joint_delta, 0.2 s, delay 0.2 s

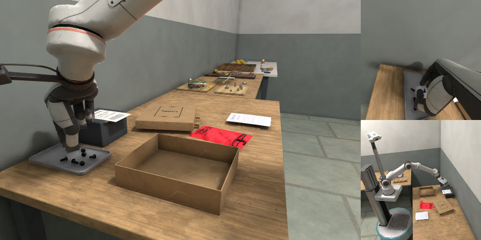R joints -28 58 66 -62 44 71, 812 292 38, 5 -3 -100, 95 -32 6, 3, tips 24 49 155, 25 85 157, 9 62 105, -14 57 94, -30 55 84. Torso joints 500. Base. Camera 303 551 283, 54 -78 -33, -82 -57 1

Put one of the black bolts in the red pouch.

R500522479501495507499t500500500i500499500m500500500r500500500l500500500 B500500500
